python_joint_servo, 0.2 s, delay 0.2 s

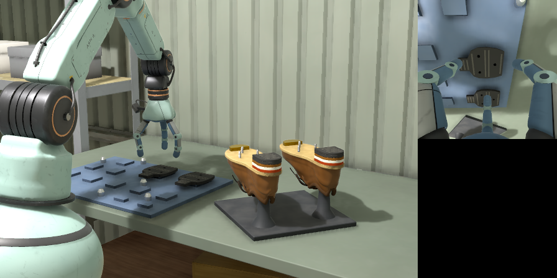R joints -17 34 90 -4 47 51, 505 164 865, 1 0 -100, 86 -51 1, 100, tips 0 -59 147, 50 29 147, -50 29 147. Torso joints 232. Base. Camera -780 -982 1295, 78 59 -23, 60 -80 -1
arm.servo_j([-0.304, 0.591, 1.566, -0.074, 0.820, 0.882])
arm.gripper.move(0.100)
arm.move_thumb(0.000, -0.059, 0.147)
arm.move_index(0.050, 0.029, 0.147)
arm.move_middle(-0.050, 0.029, 0.147)
torso.move(0.232)
base.move(0.000, 0.000, 0.000)

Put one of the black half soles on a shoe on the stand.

arm.servo_j([-0.313, 0.637, 1.573, -0.077, 0.764, 0.912])
arm.move_thumb(0.000, -0.058, 0.147)
